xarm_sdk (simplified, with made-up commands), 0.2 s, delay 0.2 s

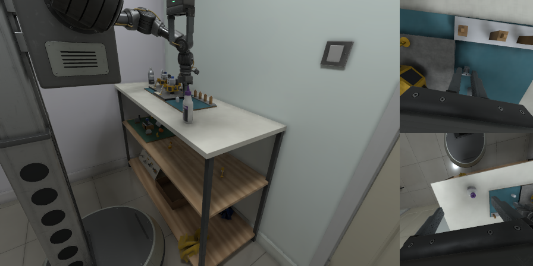R 380 -75 1161, 0 0 -100, 0 100 0, 110. L 609 241 858, 0 1 -100, -18 -98 -1, 21. Camera -13 -721 1146, 55 71 -43, 80 -60 4
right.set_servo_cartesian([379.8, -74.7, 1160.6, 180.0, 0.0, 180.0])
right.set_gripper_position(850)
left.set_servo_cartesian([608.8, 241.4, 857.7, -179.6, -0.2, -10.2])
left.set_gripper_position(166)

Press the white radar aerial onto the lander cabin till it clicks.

right.set_servo_cartesian([379.9, -74.6, 1160.5, 180.0, 0.0, 179.9])
left.set_servo_cartesian([606.9, 246.9, 885.5, -179.8, -0.2, -10.0])
left.set_gripper_position(88)
